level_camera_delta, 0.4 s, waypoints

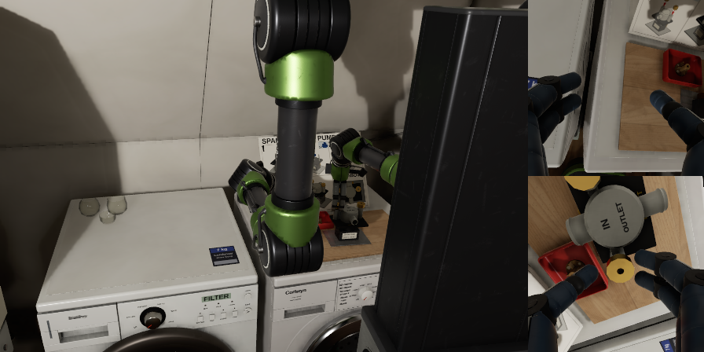R 259 636 1263, 0 100 -5, -7 -5 -100, 35, tips 0 -26 145, 12 26 147, -12 26 146. L 29 589 1156, -4 74 67, 94 -19 27, 67, tips 0 43 146, 12 -41 146, -12 -42 147. Base. Camera 772, 1 40 92, 100 -3 0

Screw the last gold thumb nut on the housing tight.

R500500500500500500490t500504500i500495499m500491500 L500500500500500500501i500499500m500499500 B500500500
